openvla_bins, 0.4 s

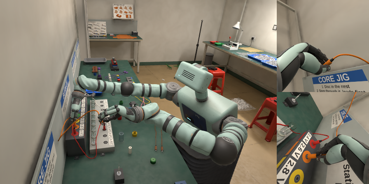R -338 146 981, -29 92 27, 10 31 -94, 0, tips 12 32 105, 20 44 106, 5 41 104. L -130 98 674, -91 41 -7, 18 53 83, 7, tips 12 -28 104, 19 -48 105, 5 -49 105. Base. Camera 747, 5 -89 -45

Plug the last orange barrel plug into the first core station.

128 131 130 128 128 128 0 127 127 128 128 128 128 128 128 128 128 128 128 128 128 128 0 128 128 128 128 128 128 128 128 128 128 128 128
